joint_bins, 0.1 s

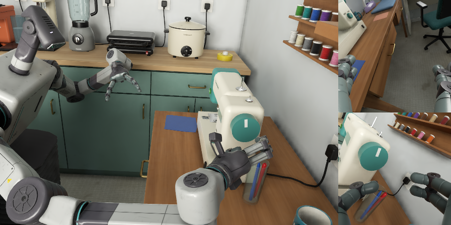R joints 99 40 -39 40 -45 62 156, 926 -363 231, 63 78 0, 62 -50 60, 47, tips 0 -33 129, 12 32 130, -12 31 131. L joints 27 51 21 126 -70 80 -154, 520 220 110, 28 -85 -45, -93 -12 -34, 126, tips 0 75 145, 12 -74 147, -12 -74 147. Torso joints 29. Camera 710 -946 596, 2 90 -44, 100 1 6

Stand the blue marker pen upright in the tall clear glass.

128 135 127 132 126 131 129 95 128 128 128 128 128 128 128 128 128 128 128 128 128 128 128 128 255 128 128 128 128 128 128 128 128 128 128
